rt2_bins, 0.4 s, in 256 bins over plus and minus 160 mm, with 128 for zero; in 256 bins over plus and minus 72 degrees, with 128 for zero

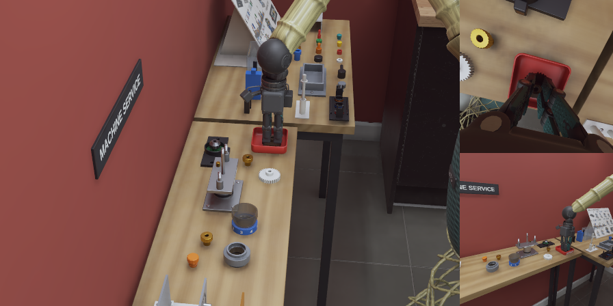R 610 -268 35, 0 -1 -100, -5 -100 1, 16. Camera 585 1256 1002, 8 -83 -56, -100 -9 -1

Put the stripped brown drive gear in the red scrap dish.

0 128 128 128 128 128 128 178
